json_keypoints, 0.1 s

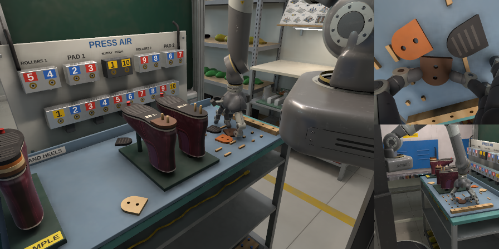R 409 -323 25, 0 0 -100, 71 -70 0, 49, tips 0 -38 162, 30 107 170, 0 33 161, -30 108 170. Base. Camera 108 547 479, 47 -78 -42, -86 -51 -2
{"arm": {"points": [408.8, -322.1, 144.5, 384.3, -298.5, 24.5, 433.1, -346.6, 24.6], "thumb": [0.0, -38.4, 161.5], "index": [30.3, 107.3, 169.6], "middle": [0.0, 33.5, 160.7], "ring": [-30.3, 107.7, 170.0]}, "base": [0.0, 0.0, 0.000]}

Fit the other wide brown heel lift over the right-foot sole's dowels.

{"arm": {"points": [408.7, -321.9, 144.1, 389.8, -303.7, 24.1, 427.7, -341.0, 24.2], "thumb": [0.0, -21.0, 153.0], "index": [30.3, 99.3, 174.6], "middle": [0.0, 7.4, 148.6], "ring": [-30.3, 101.6, 173.1]}}
